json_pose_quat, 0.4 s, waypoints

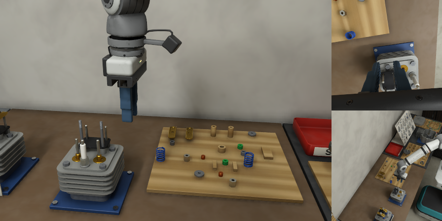R 458 434 182, 0 1 -100, -100 5 0, 23. Base. Camera -137 285 450, 91 12 -40, 13 -99 0
{"arm": {"position": [0.458, 0.434, 0.182], "rotation": [0.001, -0.688, 0.726, 0.003], "gripper": 0.023}, "base": [0.000, 0.000, 0.000]}

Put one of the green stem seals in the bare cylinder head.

{"arm": {"position": [0.527, 0.346, 0.150], "rotation": [0.000, -0.827, 0.563, 0.001]}}
